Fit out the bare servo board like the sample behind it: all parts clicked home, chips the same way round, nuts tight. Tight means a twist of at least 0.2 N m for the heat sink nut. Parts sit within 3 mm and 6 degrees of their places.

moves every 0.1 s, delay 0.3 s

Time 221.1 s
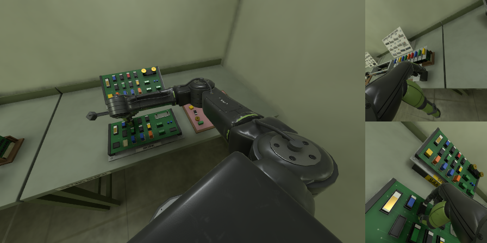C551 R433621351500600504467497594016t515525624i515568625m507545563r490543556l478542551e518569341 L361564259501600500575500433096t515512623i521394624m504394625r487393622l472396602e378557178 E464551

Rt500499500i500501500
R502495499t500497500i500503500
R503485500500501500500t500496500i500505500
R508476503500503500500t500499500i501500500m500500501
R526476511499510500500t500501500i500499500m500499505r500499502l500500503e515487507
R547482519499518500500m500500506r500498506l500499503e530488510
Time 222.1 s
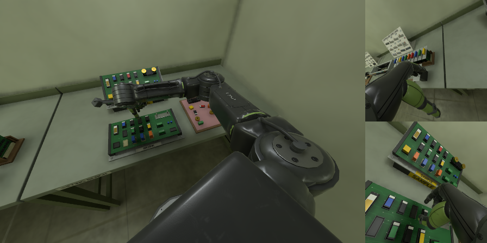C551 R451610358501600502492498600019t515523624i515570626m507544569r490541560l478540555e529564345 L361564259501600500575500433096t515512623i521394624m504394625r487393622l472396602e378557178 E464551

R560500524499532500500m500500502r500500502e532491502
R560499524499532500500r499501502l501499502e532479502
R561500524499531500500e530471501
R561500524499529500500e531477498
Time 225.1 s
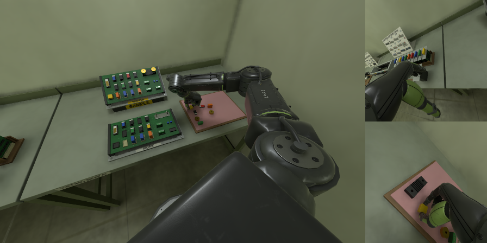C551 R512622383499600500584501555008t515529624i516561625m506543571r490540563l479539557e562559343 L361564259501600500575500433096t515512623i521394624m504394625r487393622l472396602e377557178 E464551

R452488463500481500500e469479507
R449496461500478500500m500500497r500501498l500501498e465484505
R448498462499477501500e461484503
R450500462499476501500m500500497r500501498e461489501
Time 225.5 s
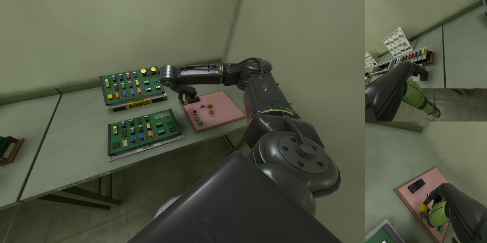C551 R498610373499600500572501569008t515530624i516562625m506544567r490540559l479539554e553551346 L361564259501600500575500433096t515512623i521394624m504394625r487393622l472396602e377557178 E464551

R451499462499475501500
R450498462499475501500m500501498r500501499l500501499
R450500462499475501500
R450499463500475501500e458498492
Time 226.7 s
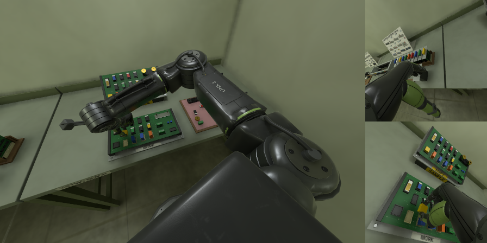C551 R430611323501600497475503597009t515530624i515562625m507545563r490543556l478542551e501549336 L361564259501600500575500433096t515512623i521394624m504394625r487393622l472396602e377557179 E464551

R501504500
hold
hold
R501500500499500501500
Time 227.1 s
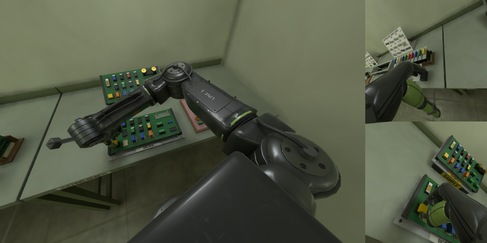C551 R424618319500600497467503594009t515530624i515562625m507545563r490543556l478542551e498552334 L361564259501600500575500433096t515512623i521394624m504394625r487393622l472396602e377557179 E464551

R501501501499500502500
R501502501
R501504500
R501505500
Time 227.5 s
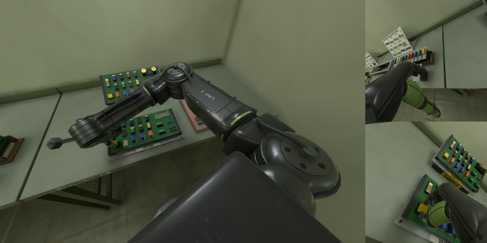C551 R424618319499600496467503594009t515530624i515562625m507545563r490543556l478542551e499553335 L361564259501600500575500433096t515512623i521394624m504394625r487393622l472396602e378557179 E464551

R501505499
R501504499
R502506500
R501506500
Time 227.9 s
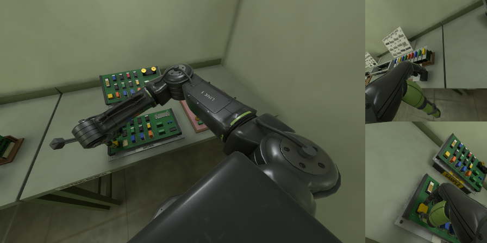C551 R424620319498600496467503594009t515530624i515562625m507545563r490543556l478542551e498554334 L361564259501600500575500433096t515512623i521394624m504394625r487393622l472396602e377557179 E464551

hold
R502500500
R502496500
R501496500
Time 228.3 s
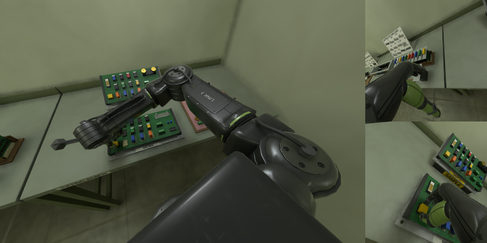C551 R423620319498600497467502594009t515529624i515561625m507545563r490543556l478542551e498555335 L361564259501600500575500433096t515512623i521394624m504394625r487393622l472396602e377557179 E464551

hold
Rt502512497
hold
Rt502509498i501493498
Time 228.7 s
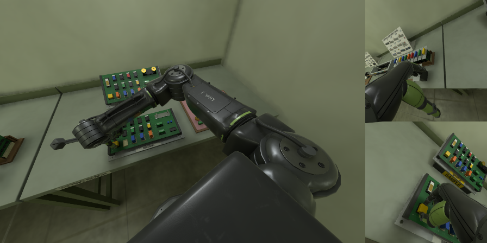C551 R424620319499600496467503594009t515529624i515562625m507545563r490543556l478542551e499554334 L361564259501600500575499433096t515512623i521394624m504394625r487393622l472396602e378557179 E464551

R501498500t500503499i500498499
Rt500499500i500501500
Rt500497500i500503500
R502495500t500497500i500503500
R503486500500499500500
R507478503500495500500t500495500i500506500m500499503r500499502l500499502e509485507
R523478513500484500500t500494500i500507500m500499507r500499504e533481518
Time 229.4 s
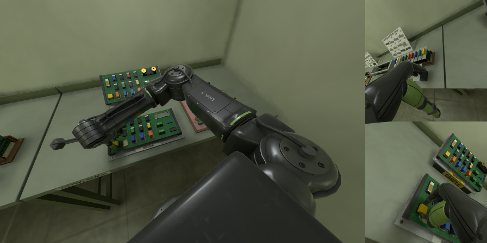C551 R424619319498600496467503594013t515527624i515564625m507545563r490543556l478542551e499554335 L361564259501600500575500433096t515512623i521394624m504394625r487393622l472396602e378557179 E464551

R540484523500472500500i500506500m500498507r501497505l501498505e563484529
R549491527500464500500m500500506r500499506l501499504e578489527
R549495526500461501500i500502500m500500505r500500504l500500503
R545499524500461501500r500501503l500500502
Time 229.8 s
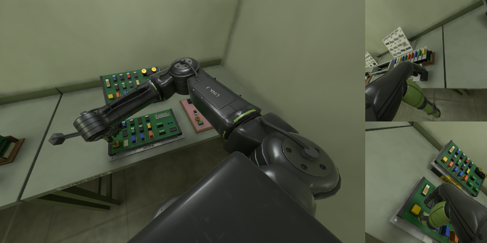C551 R430612323499600497451503587021t515521624i515571625m507543568r490541559l478541553e514548342 L361565259501600500575500433096t515512623i521394624m504394625r487393622l472396602e378557179 E464551

R540499522500462500500r500500502e565490500
R533499518500466501500r500500502l501500501e547480495
R527499515500472501500l501500501e533480494
R525499515500475501500r500500501e526488494
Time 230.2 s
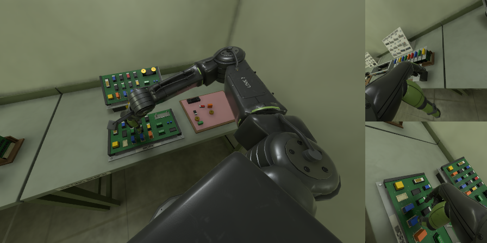C551 R452610335501600498408502540023t515520624i515574625m507543574r490541564l478540558e546544346 L361564259501600500575500433096t515512623i521394624m504394625r487393622l472396602e377557178 E464551

R525500515500475501500l500499501e524501495
R524499514501475501500e520513497
R524499513500474501500e518515497
R526500514500472500500
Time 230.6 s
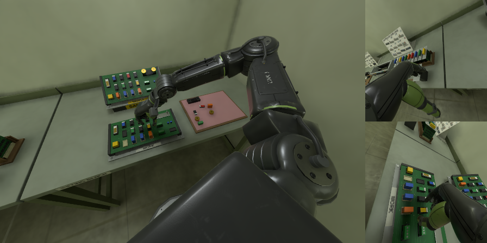C551 R463610342500600498400500501024t515520624i515574625m507543574r490541566l479540559e560540344 L361564259501600500575500433096t515512623i521394624m504394625r487393622l472396602e377557178 E464551

R529499516500468501500
R533498518500465501500
R536500519500462501500
R538500521500460501500e489505504
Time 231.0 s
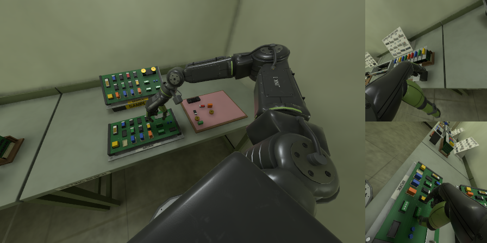C551 R475610349500600499409500460024t515520624i515574625m507543574r490540566l478539559e566546343 L361564259501600500575500433096t515512623i521394624m504394625r487393622l472396602e377557178 E464551

R539499522500459501500e485501505
R541499523500459500500e483501505
R544501524500459499500e481503506
R546502526500459499500e483501504
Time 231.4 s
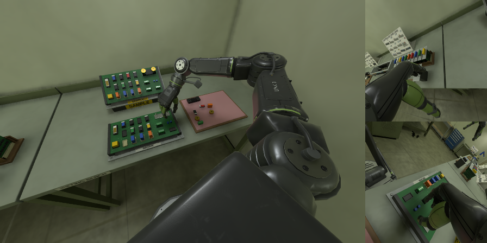C551 R491611358498600499446498416024t515520624i515574625m507543574r490540566l478539559e564550343 L361564259501600500575500433096t515512623i521394624m504394625r487393622l472396602e377557178 E464551

R547506527500461499500e486501503
R543511524500467499500e488502503
R529517516500478498500
R514518508501488498500
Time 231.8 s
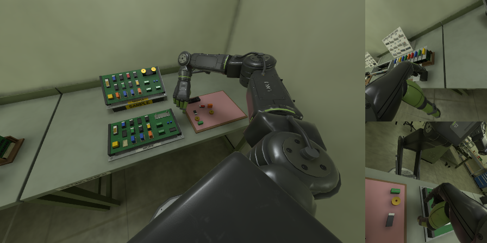C551 R508611367498600497496497400024t515520624i515574625m507543574r490540566l478539559e558551345 L361564259501600500575500433096t515512623i521394624m504394625r487393622l472396602e377557178 E464551

R505511502
R502503500
hold
hold
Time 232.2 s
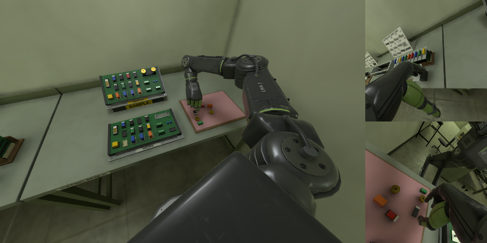C551 R518619373500600497524497403024t515520624i515574625m507543574r490540566l478539559e556553345 L361564259501600500575500433096t515512623i521394624m504394625r487393622l472396602e377557178 E464551

R500507500500501500500
R499515500500502500500i500501500
R500518500t500505500i500496500r500500499
R501516499i500496500r500500501
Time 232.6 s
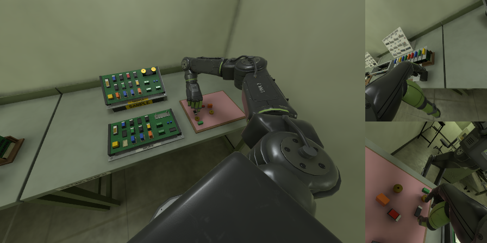C551 R518620374500600497524497403024t515520624i515574625m507543574r490540566l478539559e555554345 L361564259501600500575500433096t515512623i521394624m504394625r487393622l472396602e377557178 E464551

R501510499t500505500
R500504499t500504500i500496500r500500501
hold
Rt500501500i500501500
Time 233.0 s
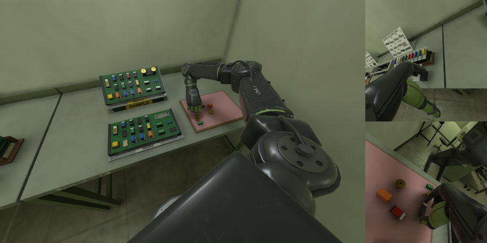C551 R518626374500600497523497403017t515524624i515571625m507543574r490540566l478539559e554557346 L361564259501600500575500433096t515512623i521394624m504394625r487393622l472396602e377557178 E464551

Rt499503499i500498499r500500499
Rt500508498i501493498m500500498r500500497l501501498
Rt500509498i501491498m500500497
R502500498m500500497r500500497l501501497
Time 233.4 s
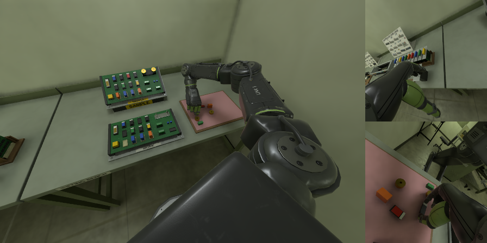C551 R518626374500600498523498403017t516525624i515570625m507543574r490540566l478539559e554557346 L361564259501600500575500433096t515512623i521394624m504394625r487393622l472396602e377557178 E464551

R502495498m500500497r500500497
R501485499i501494499m500500497r500500497l500500498
R498473498500502500500m500500497r500500497l500500498
R486467492500513500500m500500497r500500497l500500498e505485500
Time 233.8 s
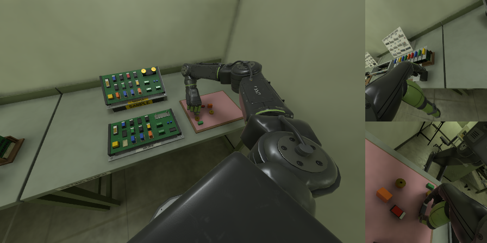C551 R518626374501600497523497403015t516526624i516568625m507543570r490540562l479540556e554557345 L361564259501600500575500433096t515512623i521394624m504394625r487393622l472396602e377557178 E464551

R472467486499526499500
R462477482499534499500i500492499m500500497r500501497l500501498
R457489480500538500500
R457496480500540500500e514499497
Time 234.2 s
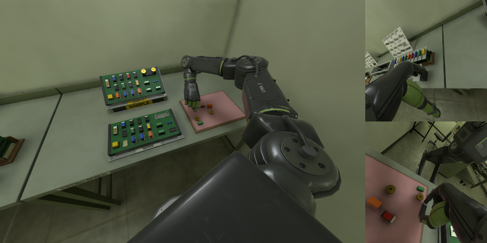C551 R509613370500600497496497400015t515526624i516569625m507543566r490540559l479540553e556552345 L361565259500600500575500433096t515512623i521394624m504394625r487393622l472396602e377557178 E464551

R460498480499540500500i501491498m500501498r499501499l500501499e516498497
R462499481500540501500e516497494
R463499482500541501500e517497495
R464499482500541501500m500501500r500501499e512494496
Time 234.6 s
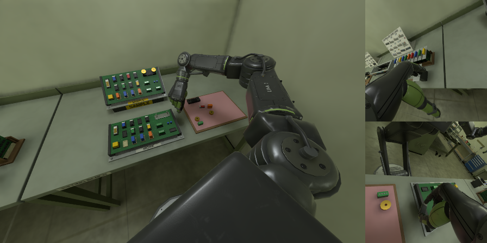C551 R493611362500600497447497415015t515526624i515569625m507544564r490541557l478541552e562551344 L361565259501600500575500433096t515512623i521394624m504394625r487393622l472396602e377557178 E464551

R465499483500539501500
R469500485500535501500
R473500487500531501500e494484501
R475499488501529501500e487478502
